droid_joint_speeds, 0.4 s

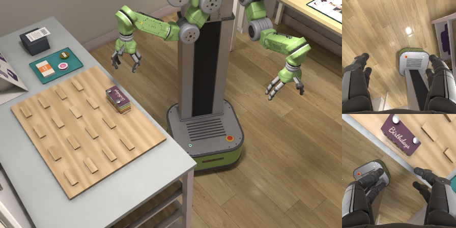R joints 81 -62 83 103 113 159 144, 132 -444 159, 6 -12 -99, -40 -91 9, 65, tips 18 -40 147, 18 41 147, -18 40 147, -18 -40 147. L joints 7 -37 73 81 72 -161 155, 394 235 98, 0 0 -100, 0 -100 0, 126, tips 18 74 147, 18 -74 147, -18 -74 147, -18 74 147. Torso joints 703. Base. Camera 1410 -466 1285, -64 11 -76, 20 98 -2

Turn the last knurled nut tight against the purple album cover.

done
